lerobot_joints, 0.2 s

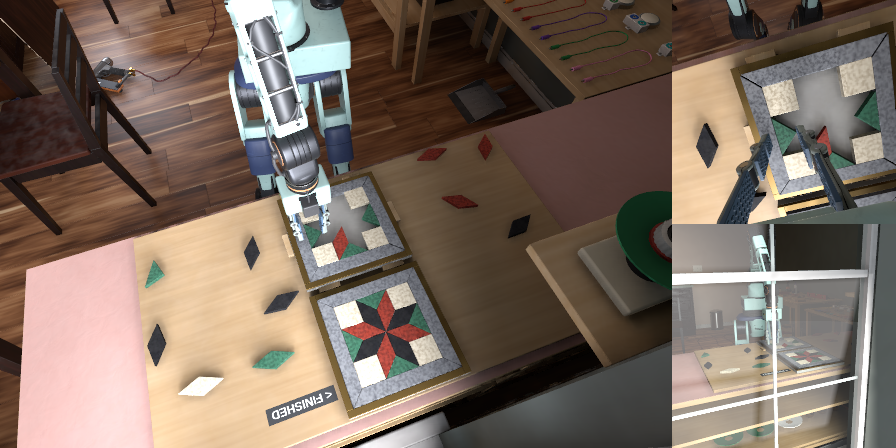R joints 11 43 13 112 -21 27 8, 479 1 60, 0 0 -100, -17 99 0, 44. Torso joints 385. Base. Camera 960 16 870, -51 5 -86, 16 99 -4
{"j1.pos": 10.8, "j2.pos": 43.4, "j3.pos": 13.3, "j4.pos": 112.0, "j5.pos": -20.6, "j6.pos": 27.0, "j7.pos": 7.6, "grip.pos": 32, "t1.pos": 385.2, "forward.pos": 0.0, "left.pos": 0.0, "turn_left.pos": 0.0}

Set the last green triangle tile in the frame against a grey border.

{"j1.pos": 14.0, "j2.pos": 42.3, "j3.pos": 13.8, "j4.pos": 111.6, "j5.pos": -19.7, "j6.pos": 28.5, "j7.pos": 5.7, "grip.pos": 32, "t1.pos": 385.2, "forward.pos": -0.1, "left.pos": 0.2, "turn_left.pos": 0.0}
